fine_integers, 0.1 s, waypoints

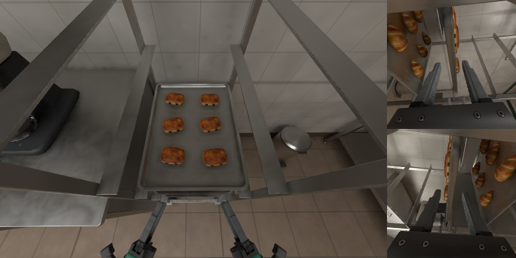R 263 -102 913, 92 40 0, 0 0 -100, 44. L 263 103 912, 92 -40 0, 0 0 100, 44. Base. Head 0 60. Camera 267 0 1400, 50 0 -87, 0 -100 0
26261,-10229,91293,-13764,9041,-9002,4386,26276,10348,91151,13772,9064,9011,4385,0,0,0,11,10474

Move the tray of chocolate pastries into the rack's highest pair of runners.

32131,-10090,91360,-13763,9036,-9001,4386,32039,10338,91248,13673,9078,9013,4385,-31,-12,-2,72,10470
